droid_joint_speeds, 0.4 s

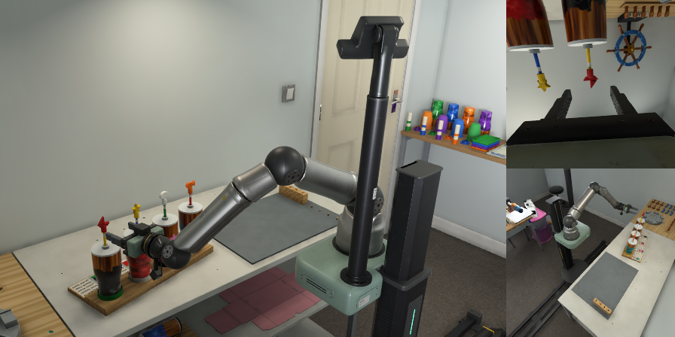R joints -89 56 -22 85 -97 58 -36, 415 620 277, 98 20 -5, -20 98 0, 69. Torso joints 587. Base. Camera -760 1164 986, 69 -61 -38, -66 -76 2

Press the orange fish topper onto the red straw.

[-0.03, -0.35, 0.16, 0.14, 0.31, -0.10, -0.38, 0.27, 0.000, 0.000, 0.000, 0.000]
